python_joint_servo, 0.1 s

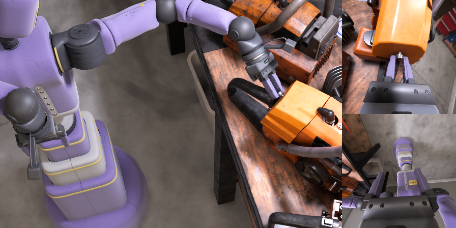R joints 152 -9 -126 50 -20 103 -133, 324 50 339, 0 0 -100, 0 -100 0, 68. L joints 111 116 -91 79 98 -51 1, 250 600 169, 76 30 -58, 54 -78 31, 16. Torso joints 398. Camera 858 245 1367, -46 6 -89, 25 97 -6
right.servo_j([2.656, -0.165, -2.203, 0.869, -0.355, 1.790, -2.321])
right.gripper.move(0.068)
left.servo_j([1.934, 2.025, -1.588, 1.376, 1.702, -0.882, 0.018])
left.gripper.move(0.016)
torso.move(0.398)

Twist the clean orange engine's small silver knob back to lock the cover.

right.servo_j([2.655, -0.165, -2.203, 0.867, -0.356, 1.791, -2.322])
left.servo_j([1.858, 2.032, -1.555, 1.468, 1.543, -0.853, 0.084])
left.gripper.move(0.000)
